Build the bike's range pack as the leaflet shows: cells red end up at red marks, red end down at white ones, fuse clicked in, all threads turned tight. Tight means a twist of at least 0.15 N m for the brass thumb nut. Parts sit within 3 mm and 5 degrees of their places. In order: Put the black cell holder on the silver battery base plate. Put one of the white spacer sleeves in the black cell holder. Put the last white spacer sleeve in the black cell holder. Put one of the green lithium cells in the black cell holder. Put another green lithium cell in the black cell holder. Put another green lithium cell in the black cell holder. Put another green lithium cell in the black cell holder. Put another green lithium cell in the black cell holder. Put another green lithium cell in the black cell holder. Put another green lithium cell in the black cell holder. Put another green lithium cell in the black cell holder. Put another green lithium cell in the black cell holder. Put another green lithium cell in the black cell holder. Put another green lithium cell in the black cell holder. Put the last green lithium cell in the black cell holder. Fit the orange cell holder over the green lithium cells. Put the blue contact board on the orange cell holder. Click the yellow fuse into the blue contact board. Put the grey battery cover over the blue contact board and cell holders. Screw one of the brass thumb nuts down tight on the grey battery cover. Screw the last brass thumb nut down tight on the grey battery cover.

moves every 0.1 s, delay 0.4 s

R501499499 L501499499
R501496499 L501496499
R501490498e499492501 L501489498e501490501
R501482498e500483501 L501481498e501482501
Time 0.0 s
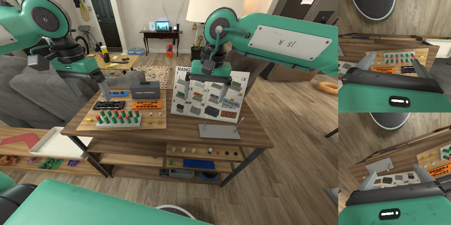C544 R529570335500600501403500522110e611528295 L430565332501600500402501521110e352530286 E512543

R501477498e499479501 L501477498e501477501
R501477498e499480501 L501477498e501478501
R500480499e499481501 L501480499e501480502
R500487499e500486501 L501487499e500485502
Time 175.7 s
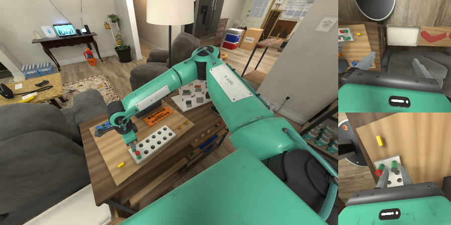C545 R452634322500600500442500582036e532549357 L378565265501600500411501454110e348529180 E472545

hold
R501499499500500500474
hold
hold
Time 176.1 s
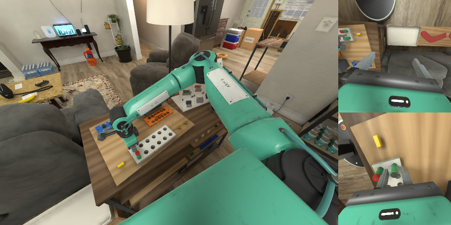C545 R452640322500600500442500582036e531553357 L378565265501600500411501454110e348529180 E472545

hold
hold
hold
R501487500e500491499
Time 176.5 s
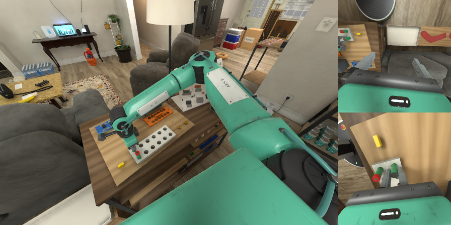C545 R452640322500600500442500582021e531553357 L378565265501600500411501454110e348529180 E472545

R502474500e502483498
R505468501
R510468504
R523472512
R536477519
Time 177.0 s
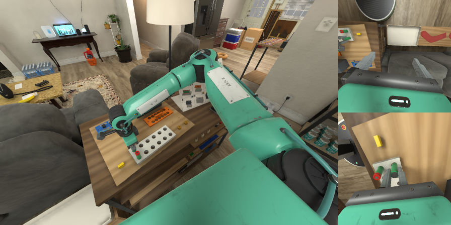C545 R452637322500600500442500582020e531552357 L378565265501600500411501454110e348529180 E472545

R545484524
R548489525e556495499
R548490526e555496495
R547491525e554499492
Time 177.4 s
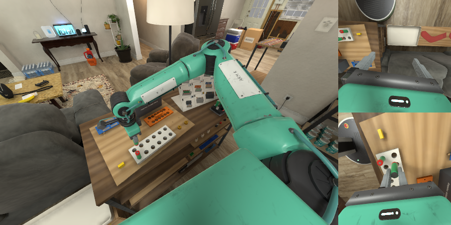C545 R459624326500600500442500582020e539544358 L378565265501600500411501454110e348529180 E472545

R547491525e554501489
R549491526e554503486
R548490526e553504483
R548491526e550507481
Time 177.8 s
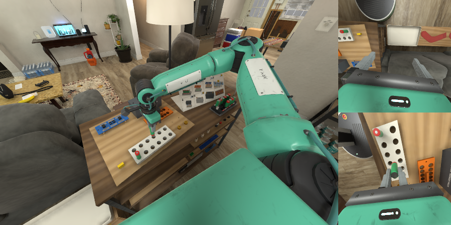C545 R476619335499600500442500582020e564541357 L378565265501600500411501454110e348529180 E472545

R548491526e548507478
R548491526
R547491526
R547490526
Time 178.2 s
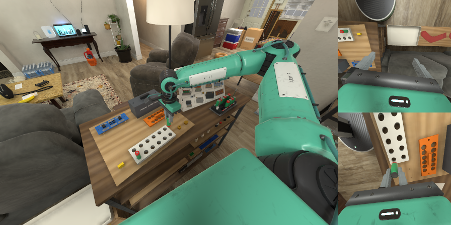C545 R500615348499600500442500582020e588542350 L378565265501600500411501454110e348529180 E472545

R547490526501500500500
R547490526e529509476
R547491526e524507478
R548491526
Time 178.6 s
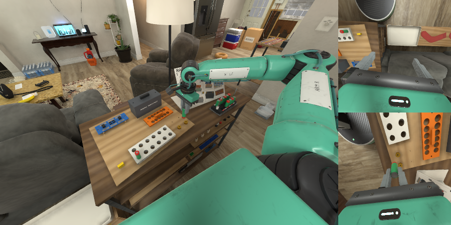C545 R521611359500600500442500582020e609546340 L378564265501600500411501454110e348529180 E472545

R547491526
R547490526
R547491526
R547492526
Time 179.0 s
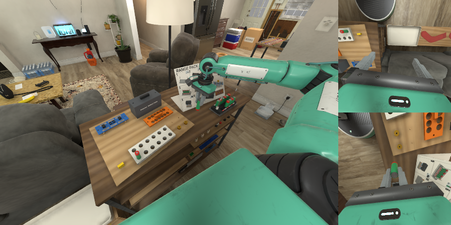C545 R541608371499600500442500582020e622552328 L378565265500600500411501454110e347529180 E472545

R547493526
R547495526
R547498526
R546502526
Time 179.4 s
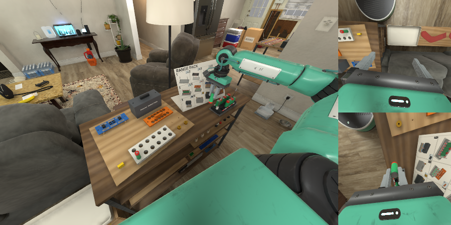C545 R563605382499600500442500582020e630556320 L378565265500600500411501454110e347529180 E472545

R541515523
R534530519
R522540513
R511544507
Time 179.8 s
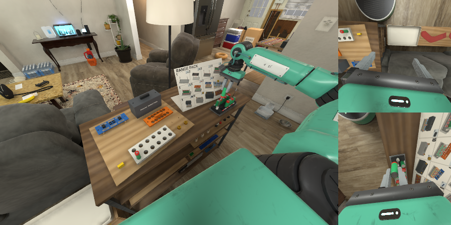C545 R584604394499600499442500582020e633559316 L378565265500600500411501454110e347529180 E472545

R504539502
R500531500
R498524499e497498504 Le500499500
R499520499
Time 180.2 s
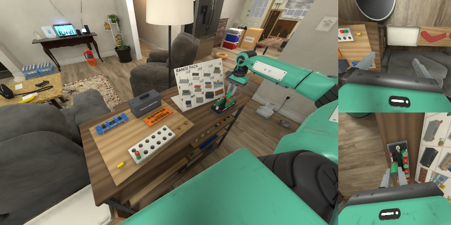C545 R597618401500600499442500582020e633560315 L378565265500600500411500454110e347529180 E472545

R500510499
R500503498
hold
hold
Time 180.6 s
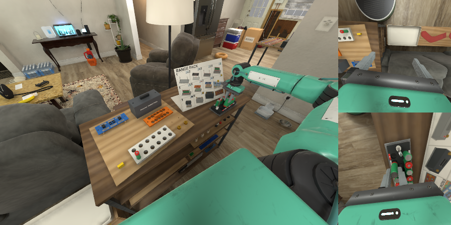C545 R597632401500600500442500582020e632561317 L378565265500600500411501454110e347529180 E472545

hold
hold
R499499499
R498498498
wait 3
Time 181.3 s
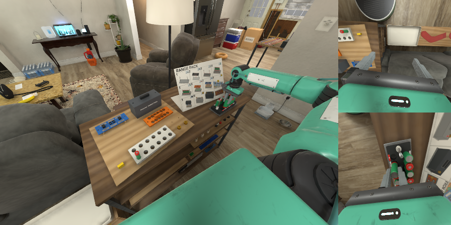C545 R597634401500600500442500582020e632561317 L378565265500600500411500454110e347529180 E472545

R500500499
R500502499
R500504499
R499504499
R499504499
